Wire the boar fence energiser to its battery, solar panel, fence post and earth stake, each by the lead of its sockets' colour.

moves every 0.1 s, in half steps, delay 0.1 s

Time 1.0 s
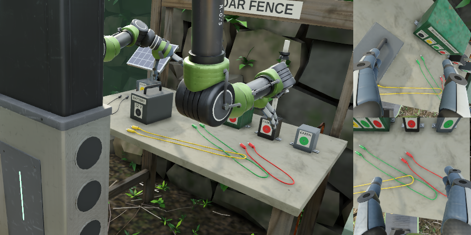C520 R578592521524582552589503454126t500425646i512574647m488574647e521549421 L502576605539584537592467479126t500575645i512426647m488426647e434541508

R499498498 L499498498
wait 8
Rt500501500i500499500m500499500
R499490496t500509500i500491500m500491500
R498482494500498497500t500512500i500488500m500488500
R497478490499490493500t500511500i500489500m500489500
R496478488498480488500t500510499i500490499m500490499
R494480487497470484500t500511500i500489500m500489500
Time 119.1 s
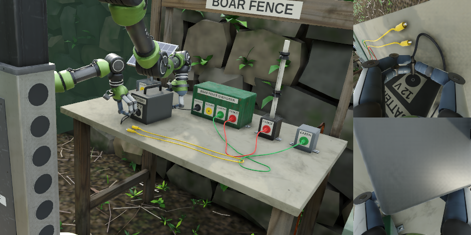C520 R502624629461592507431466563025t500479629i512520630m488521631e483558555 L463624587553576463450563559005t500513627i512490629m488491631e370586552

L509498511
L509498511
L510498512
L509498511
L506498508
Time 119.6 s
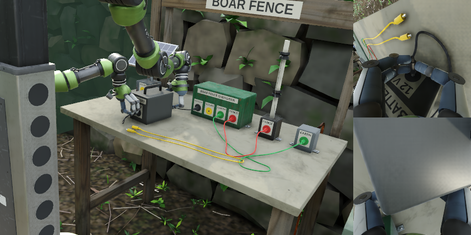C520 R502624629461592507431466564025t500479629i512520630m488521631e483558555 L466624590553576463450563559005t500513627i512490629m488491631e373586554

hold
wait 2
L504498505
L505498506
hold
hold
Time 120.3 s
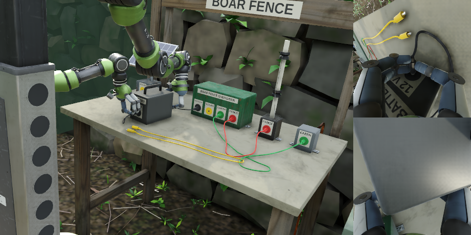C520 R502624629461592507431466564025t500479629i512520630m488521631e483558555 L466624591553576463450563559005t500513627i512490629m488491631e374586555

Ri500502501
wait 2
R492498494 L505496506t500485489i500512493m500515491
R491498492i500501501 L508496509500500500500t500480484i500517489m500519487
R488498489 L509496511500502500500t500480484
R487500487 L510496512498502501500
R485500484i500502500 L511496514t500482487
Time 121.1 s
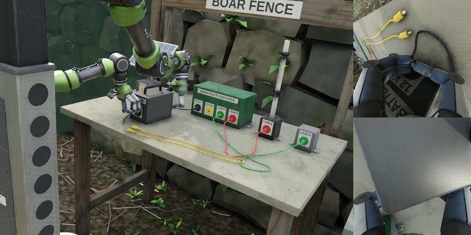C520 R502624629461592507431466564025t500479629i512520631m488521631e483558555 L467624591552576462451563560003t500510625i512490629m488491631e375586555

R483500483 L513496515
hold
hold
hold
L508496509500498497500
hold
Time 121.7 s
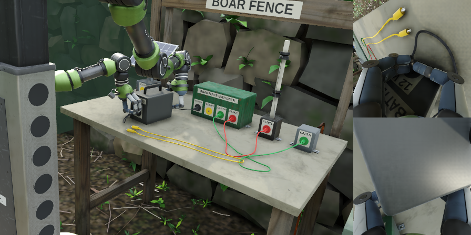C520 R502624629462592508431466564025t500479629i512521631m488521631e483559554 L467624592552576462450563559003t500510625i512490630m488490631e376585556

hold
L508494509502500499500
hold
hold
R493500495 L503494503t500485490i500516490m500517489
R501500504 L499494498t500488493i500513492m500515491
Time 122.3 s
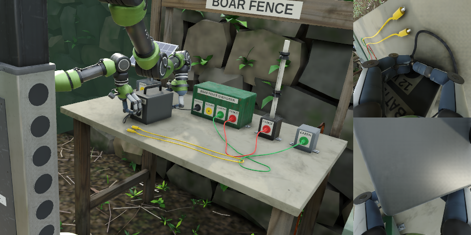C520 R502624629462592508432466565025t500479629i512521631m488521631e483559554 L467624592552576462451563560003t500510625i512490630m488490631e375586555

R504498507i500501500 L496496495t500491496i500510495m500512494
L496496495t500494498i500507496m500509495
L496498495t500497500i500505498m500506497
Lt500497500i500504498
R500498497500500500500i500499500 Lt500498500i500503498m500504498
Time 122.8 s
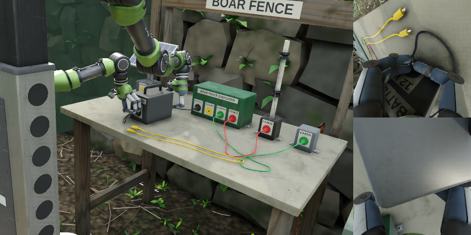C520 R503624630461592506431466563025t500479629i512521631m488521631e484556557 L467624592553576462451563560004t500512627i512490631m488491631e375586555

Lt500499500
Li500502498
hold
Lt500499500i500501499m500502499
Lt500499500i500500501m500501500
R499498498 Lt500501500i500498500m500498500
Lt500503500i500497500m500497500
Lt500504500i500496500m500496500
Lt500509500i500491500m500489499
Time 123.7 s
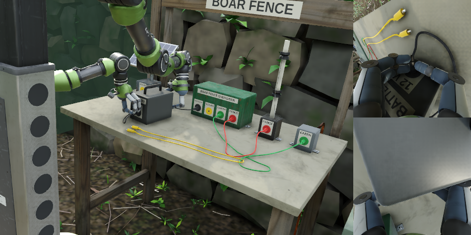C520 R503624630461592506431466563025t500479629i512520631m488521631e484556557 L467624592553576462451563560009t500515628i512488631m488488631e375586555

Lt500508501m500491499
Lt500504501
Lm500498500
hold
R502492499502498499500 L493490498502498499500
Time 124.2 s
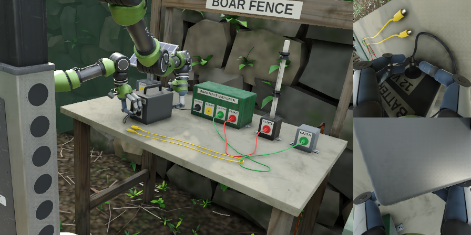C520 R503624630461592506431466563025t500479629i512520631m488521631e484556557 L467624591553576462451563560025t500522629i512479631m488479631e375586555

R504480499504492499500 L484476500503496495500
R514462501510488497500 L470458504507496489500
R523442507515482496500 L456440510511494486500
R529426510519476492500 L441426520519492485500
R532414510524470491500 L432416530521490485500
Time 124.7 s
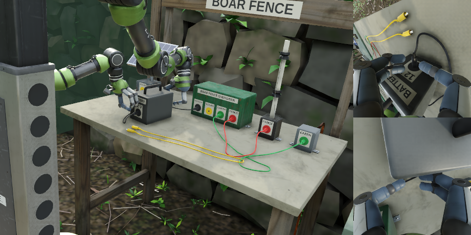C520 R506618631462592509426464556025t500479629i512520631m488521631e484558555 L462617593558575467453564561025t500522629i512479631m488479631e371586553

R525410505525466490500 L422414540524488488500
R516410497525462490500 L418418549525488493500
R500414484524456488500 L416426555526486497500
R486420470524452488500 L416436561526484500500
R472428453523450487500 L418444567524484504500
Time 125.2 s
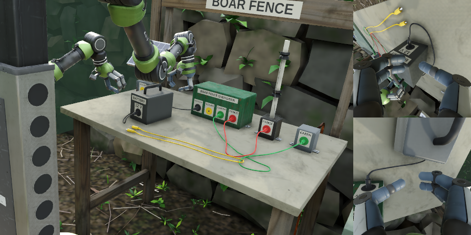C520 R509600631465593515412462528025t500479629i512520631m488521631e483562550 L447601602565575485451556567025t500522629i512479631m488479631e362586546

R461442439523448487500 L419454571523484507500
R451458424523446487500 L422462572520484509500
R444478409520444486500 L426470574519484513500
R438494393520444486500 L430476573515484516500
R435508383517444486500 L434482572514486517500
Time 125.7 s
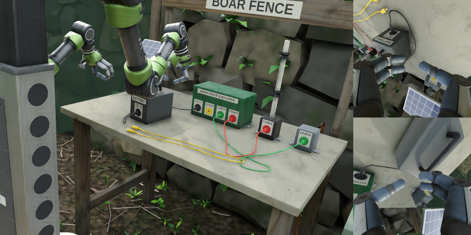C520 R500591615469593517406471484025t500479629i512520631m488521631e475576532 L429592619560580504440542568025t500522629i512479631m488479631e363586545

R433518377517446486500 L441490566511488517500
R433522374514448486500 L448498560508488516500
R433528371511450486500 L458504550504490515500
R433532371509450485500 L468506537502492512500
R432538375507450486500 L479508525499494508500
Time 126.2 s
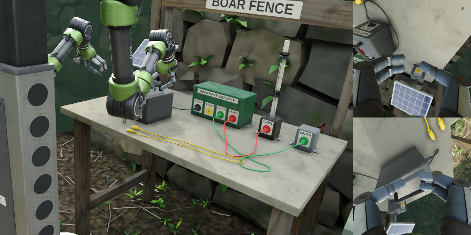C520 R486596590473595515416484449025t500479629i512520631m488521631e464585503 L419592631551585512431532565025t500522629i512479631m488479631e367586550

R428544380506450485500 L489508512
R427552392503452485500 L494506505
R430560405502452483500
R437566423499454483500
R445570442498456481500 L500500500
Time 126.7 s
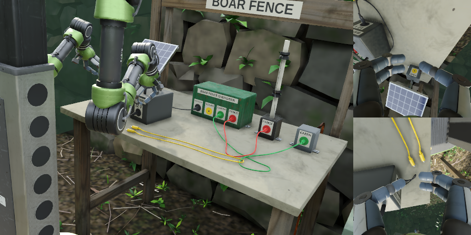C520 R474606571478597510434493425025t500479629i512520631m488521631e457585477 L417593633549586513430531564025t500522629i512479631m488479631e367586551

R457572463498460481500
R469568478499466483500
R480560488499472486500
R488548494498478488500
R493534498500486490500
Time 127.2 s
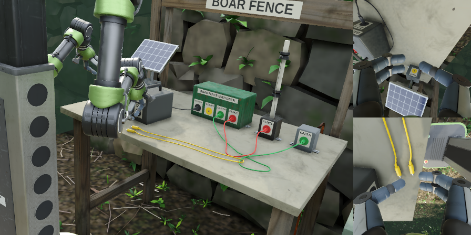C520 R467620564489599504456499410025t500479629i512520631m488521631e459581462 L417593633549586513429531564025t500522629i512479631m488479631e367586551

hold
R499508498
hold
hold
hold
R500516500
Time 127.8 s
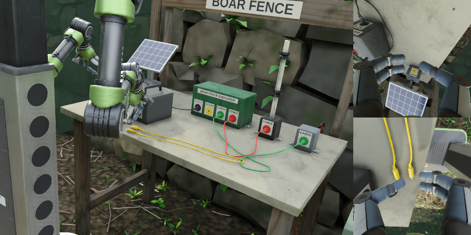C520 R466623564492600504459500409025t500479629i512520631m488521631e459581461 L417593633549586513429531564025t500522629i512479631m488479631e367586551

R501532502500498500500
R503544500
R503548500
R502544499500498500500
R499540498
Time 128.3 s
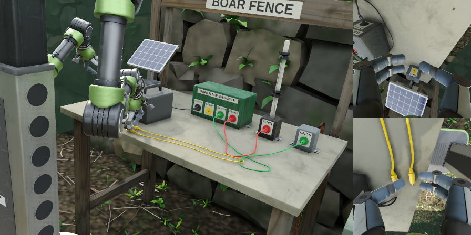C520 R467631565492600503460500409025t500479629i512520631m488521631e459581461 L417593633549586513429531564025t500522629i512479631m488479631e367586551

R499532498
R499524498
hold
Rt500499501
hold
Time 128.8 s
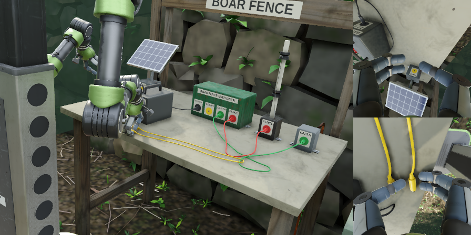C520 R467634565492600504460500408024t500479628i512520630m488521631e459581461 L417593633549586513430531564025t500522629i512479631m488479631e367586551

hold
Rt500503501i500496501m500495500
hold
R499508496t500504501i500496501m500495500
Rt500504501i500496501m500495500
Ri500496501m500495500
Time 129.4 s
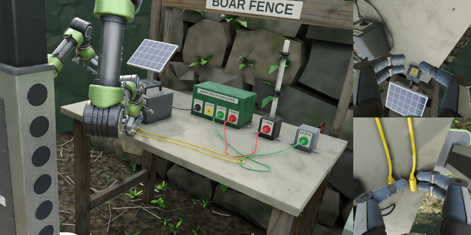C520 R467634565492600504460501408015t500483628i512516630m488515631e459581461 L417593633549586513429531564025t500522629i512479631m488479631e367586551

Rt500503501i500496501m500495500
R499508496t500503501i500496500m500495500
Rt500501501i500496500m500498500
Rt500498501i500496500m500500499
Rt500500501i500500501m500498499
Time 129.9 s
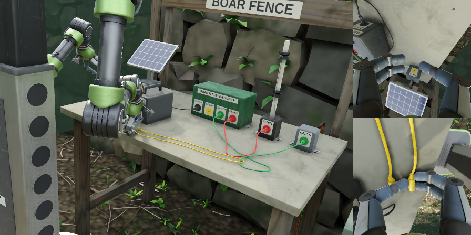C520 R467634565492600504460501408008t500486628i512511630m488512631e459581461 L417593633549586513429531564025t500522629i512479631m488479631e367586551

Rt500503499i500499499m500496498
Rt500506498i500498499m500494498
Rt500506497i500497498
Rt500505498
hold
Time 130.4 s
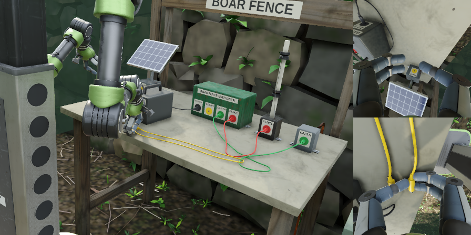C520 R467635565492600504460500408006t500487627i512510629m488510630e459581461 L417593633549586513429531564025t500522629i512479631m488479631e367586551

hold
R500496497501502502500t500507497i500495498m500493496
R503486497504502502500t500509495i500493497m500491495
R510476502506510501500
R518466506507516502500t500509495
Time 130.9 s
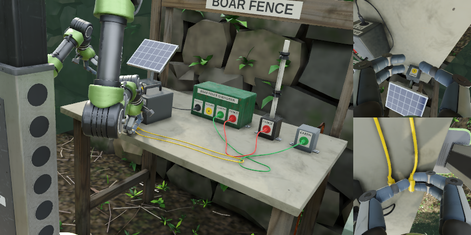C520 R467633565492600505459501409005t500488627i512510629m488510630e458581460 L418593633549586513429531564025t500522629i512479631m488479631e367586551

R527462511505526503500i500493496
R537462517507534505500
R546464522507540505500
R554468525505544506500
R561470530505548506500
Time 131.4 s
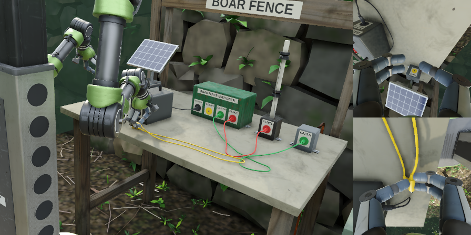C520 R474627568490599511441503419005t500488627i512510629m488510630e457581462 L417593633549586513429531564025t500522629i512479631m488479631e367586551

R566472534505552506500
R573474536505556506500
R578478539505560506500
R584480543505560506500
R586482546507562505500
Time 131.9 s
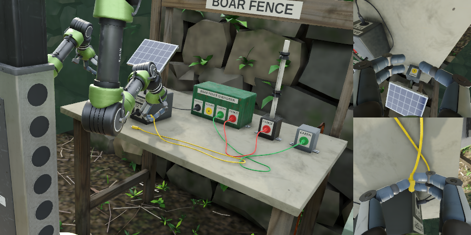C520 R490621577491598519413501450005t500488627i512510629m488510630e456585477 L417593633549586513429531564025t500522629i512479631m488479631e367586551

R589486546507562505500
R590488548507562505500
R593490551504562505500
R594492552503562503500
R595494554501562502500
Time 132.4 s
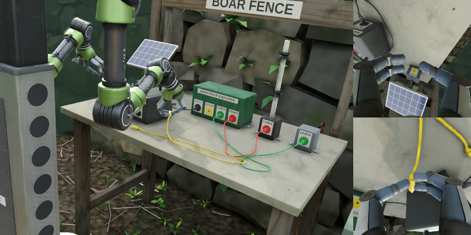C520 R508619587496597525400499492005t500488627i512510629m488510630e462586494 L417593633549586513429531564025t500522629i512479631m488479631e367586551

R595498554501560502500
R593500553498556501500
R587504553496552501500
R583506551493548501500
R577510550490544500500
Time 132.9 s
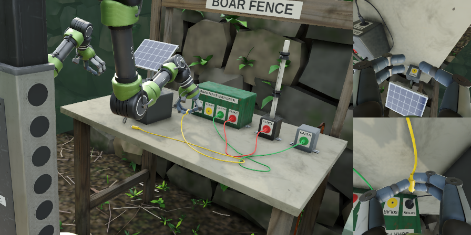C520 R527620599505597523405497530005t500488627i512510629m488510630e471583514 L417593633549586513429531564025t500522629i512479631m488479631e367586551

R572512550486536501500
R565514548484530503500
R551516541483520504500
R538516534484512505500
R525512524484506505500
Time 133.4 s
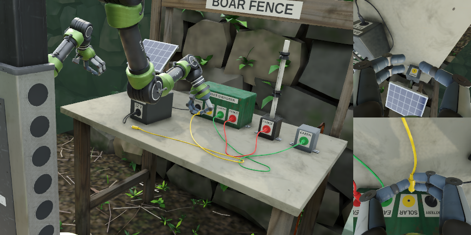C520 R539623607506599512412499548005t500488627i512510629m488510630e480576530 L418593633549586513429531564025t500522629i512479631m488479631e367586551

R515508516488502504500
R508504506493500504500
hold
hold
hold
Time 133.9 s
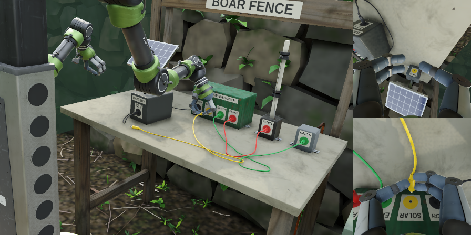C520 R542625610503600506413500549005t500488627i512510629m488510630e485570538 L417593633549586513429531564025t500522629i512479631m488479631e367586551

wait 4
R506498508500502500500
R514498517500504500500
R520496525
R520496525502504499500
R516496520502504499500
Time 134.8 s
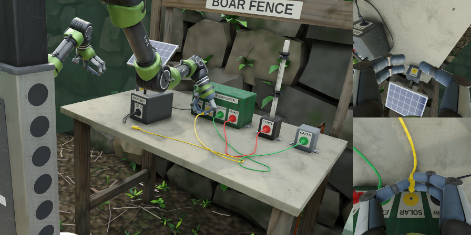C520 R544625613503600505414500550005t500488627i512510629m488510630e486568541 L417593633549586513429531564025t500522629i512479631m488479631e367586551

R511498514
R509498511
R509498511
R510498512
R510498512
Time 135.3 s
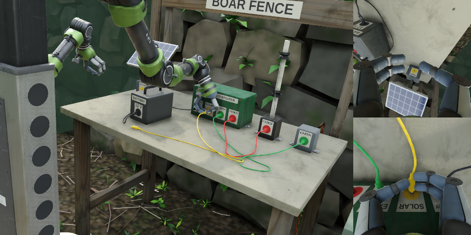C520 R547625616504600506414500552005t500488627i512510629m488510630e489564546 L417593633549586513429531564025t500522629i512479631m488479631e367586551

hold
hold
hold
hold
R506498508t500512493i500491495m500489494
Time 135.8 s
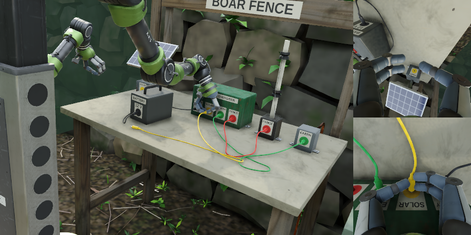C520 R547625617504600506415500552005t500488627i512510629m488510630e490563547 L417593633549586513430531564025t500522629i512479631m488479631e367586551

R508496509500500500500t500518487i500485491m500484490
R510496512t500520484i500483489m500482488
R511496514m500481488
R513496515500500500500t500518486
R513496515
